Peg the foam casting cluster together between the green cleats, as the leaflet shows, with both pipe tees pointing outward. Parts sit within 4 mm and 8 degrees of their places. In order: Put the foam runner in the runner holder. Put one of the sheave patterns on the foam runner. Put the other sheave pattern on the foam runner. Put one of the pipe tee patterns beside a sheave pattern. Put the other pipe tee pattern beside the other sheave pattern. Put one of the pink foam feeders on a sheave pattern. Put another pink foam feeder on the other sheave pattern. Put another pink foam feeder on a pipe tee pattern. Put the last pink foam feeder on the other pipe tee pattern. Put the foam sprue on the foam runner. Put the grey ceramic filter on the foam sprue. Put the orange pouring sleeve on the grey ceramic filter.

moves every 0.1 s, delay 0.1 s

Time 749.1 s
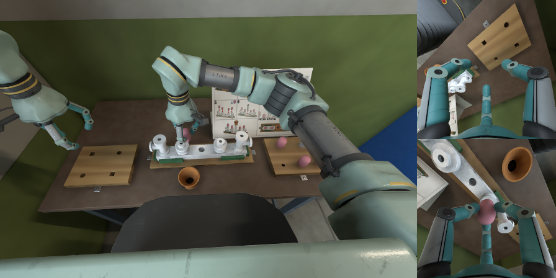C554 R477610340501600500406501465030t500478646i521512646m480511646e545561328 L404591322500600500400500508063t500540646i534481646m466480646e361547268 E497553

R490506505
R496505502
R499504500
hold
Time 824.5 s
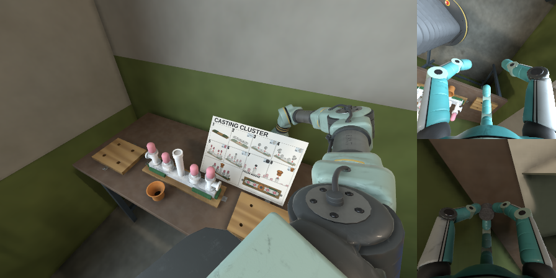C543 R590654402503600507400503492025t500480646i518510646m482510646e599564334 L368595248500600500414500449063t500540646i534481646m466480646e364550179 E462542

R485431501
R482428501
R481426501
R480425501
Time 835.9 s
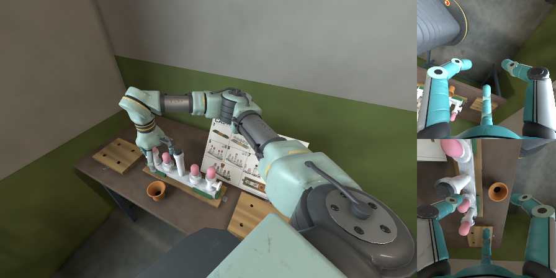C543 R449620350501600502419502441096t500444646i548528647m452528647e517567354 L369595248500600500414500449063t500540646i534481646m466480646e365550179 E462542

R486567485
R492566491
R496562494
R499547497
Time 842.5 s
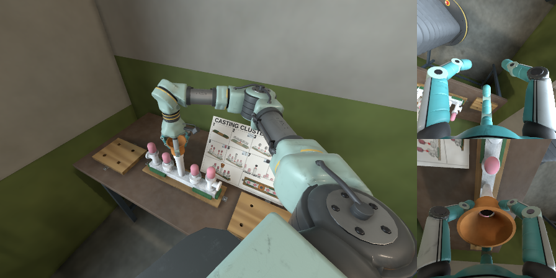C543 R469619367500600500424501435050t500467646i528517646m471516646e539563357 L369595248500600500414500449063t500540646i534481646m466480646e365550179 E462542

R501507499
R501507499m509496497
R501507499t500506498i492495498
R502506499m508496497
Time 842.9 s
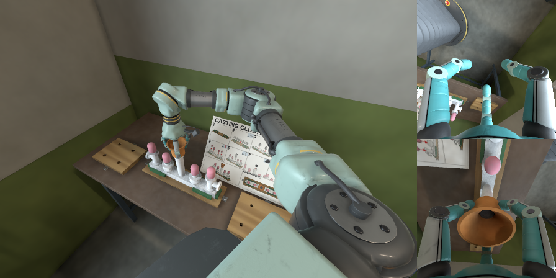C543 R468621367500600500424501435050t500467646i529517646m471517646e538564357 L369595248500600500414500449063t500540646i534481646m466480646e365550179 E462542

R502505500
Rm508496498
Ri491495497
R501499499t500507498i489494497m510495497
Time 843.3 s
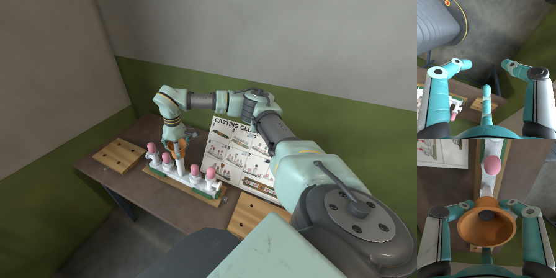C543 R468623367500600500424500435050t500468646i529517646m471517646e539565357 L369595248500600500414500449063t500540646i534481646m466480646e365550179 E462542

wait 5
Rt500505499i493496498m507496498
R502499500t500501500i498499500m502499500
Rt500499500i501501500m499501500
Rt500498500i502501500m498501500
Rt500497500i503502500m497502500
Rt500494500i505503500m496503500
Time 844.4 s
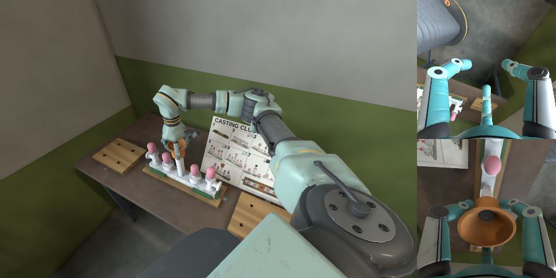C543 R468623367500600500424501435054t500466646i530518647m470518646e539565357 L369595248500600500414500449063t500540646i534481646m466480646e365550179 E462542

Rt500486500i512507500m489507500
Rt500481500i516509500m484509500
hold
Rm491504500
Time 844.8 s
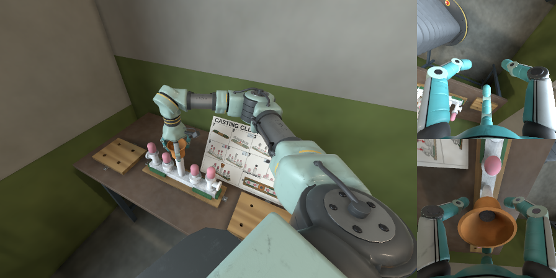C543 R469623367500600500424501435084t500449646i543525647m458525647e539565357 L369595248500600500414500449063t500540646i534481646m466480646e365550179 E462542

hold
Ri502501500
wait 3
R501492499
R501484499
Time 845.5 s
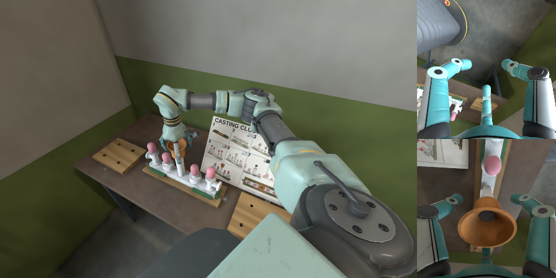C543 R469623367500600500424501435095t500445646i548528647m452528647e539565357 L369595248500600500414500449063t500540646i534481646m466480646e365550179 E462542

R501469499
R504456499
R515449499
R529447499
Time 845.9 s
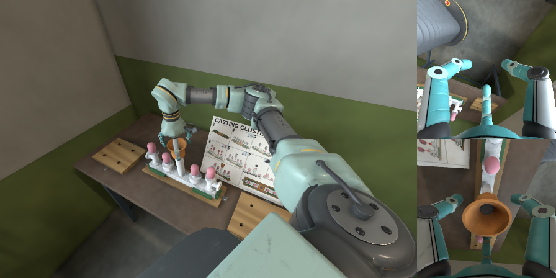C543 R469614367500600500424500435095t500445646i548528647m452528647e539558357 L369595248500600500414500449063t500540646i534481646m466480646e365550179 E462542

R547453499
R560459500
R569467500
R572473499
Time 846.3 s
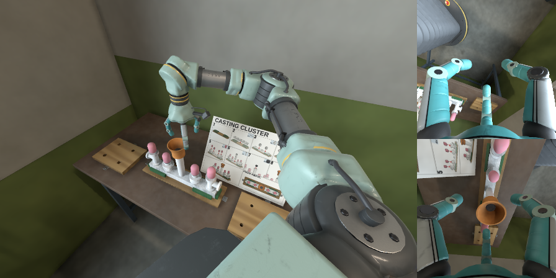C543 R482599367500600501424501435096t500445646i548528647m452528647e555550356 L369595248500600500414500449063t500540646i534481646m466480646e365550179 E462542

R571478499
R565482499
R550487499
R534491499
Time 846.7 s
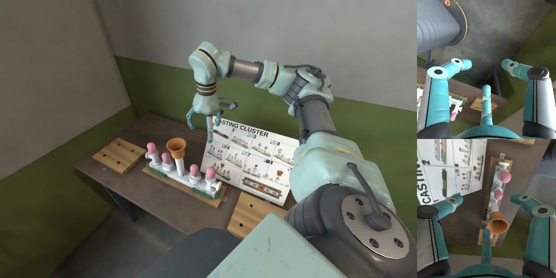C543 R503593367500600501424500435096t500445646i548528647m452528647e573548351 L369595248500600500414500449063t500540646i534481646m466480646e364550179 E462542

R520494499500500500500
R512496499
hold
R504498499
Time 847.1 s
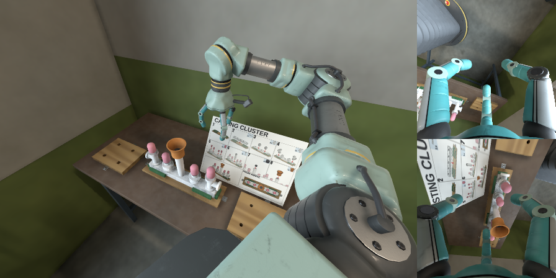C543 R510591367500600500424500435096t500445646i548528647m452528647e577547349 L368595248500600500414500449063t500540646i534481646m466480646e364550179 E462542

hold
R502498499
hold
hold
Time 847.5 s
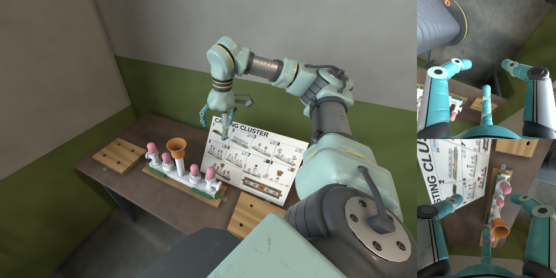C543 R511591366500600500424500435096t500445646i548528647m452528647e578547349 L369595248500600500414500449063t500540646i534481646m466480646e364550179 E462542

hold
hold
hold
R500499499
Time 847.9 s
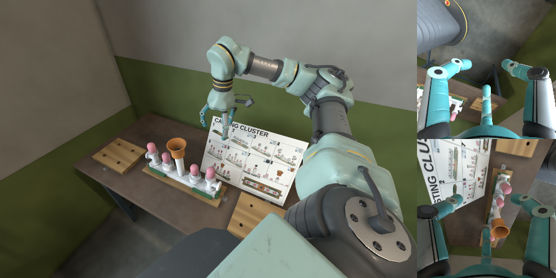C543 R511591367500600500424500435096t500445646i548528647m452528647e578547349 L369595248500600500414500449063t500540646i534481646m466480646e364550179 E462542

hold
hold
hold
hold
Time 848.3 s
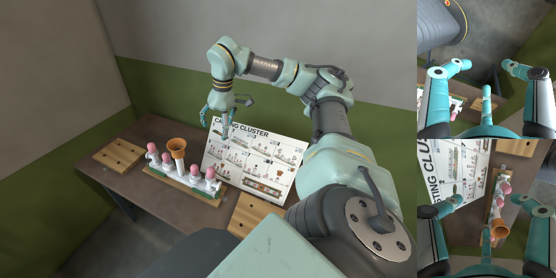C543 R511591367500600500424500435096t500445646i548528647m452528647e577547349 L369595248500600500414500449063t500540646i534481646m466480646e364550179 E462542

done
